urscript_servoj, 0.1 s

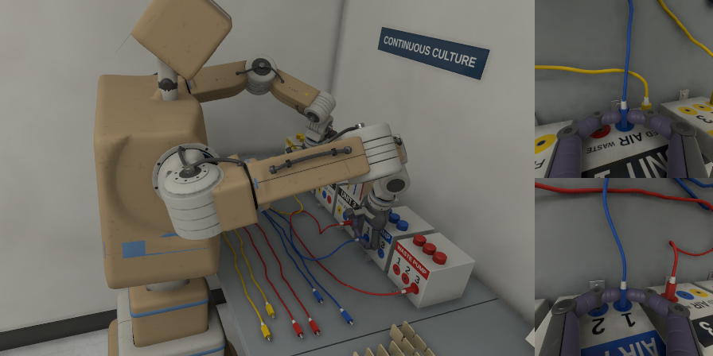R joints 106 5 -125 64 -48 33 69, 502 -88 36, 0 27 -96, 0 96 27, 5, tips 0 -12 130, 0 10 131. L joints 108 4 -135 60 -72 25 52, 505 282 36, 0 28 -96, 0 96 28, 6, tips 0 11 130, 0 -11 131. Torso joints 422. Base. Camera -58 -775 635, 34 82 -46, 94 -34 7
servoj([1.8575, 0.0851, -2.1816, 1.1204, -0.8351, 0.5766, 1.2098]) # right
rq_move(244) # right
set_thumb([0.000, -0.012, 0.130]) # right
set_index([0.000, 0.010, 0.131]) # right
servoj([1.8861, 0.0762, -2.3609, 1.0431, -1.2584, 0.4367, 0.9095]) # left
rq_move(244) # left
set_thumb([0.000, 0.011, 0.130]) # left
set_index([0.000, -0.011, 0.131]) # left
set_torso([0.422])
set_base([0.000, 0.000, 0.0000])

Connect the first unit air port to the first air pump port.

servoj([1.8588, 0.0871, -2.1801, 1.1258, -0.8367, 0.5755, 1.2111]) # right
rq_move(255) # right
set_thumb([0.000, -0.009, 0.129]) # right
set_index([0.000, 0.006, 0.129]) # right
servoj([1.8874, 0.0777, -2.3594, 1.0477, -1.2606, 0.4368, 0.9111]) # left
rq_move(255) # left
set_thumb([0.000, 0.009, 0.129]) # left
set_index([0.000, -0.006, 0.128]) # left
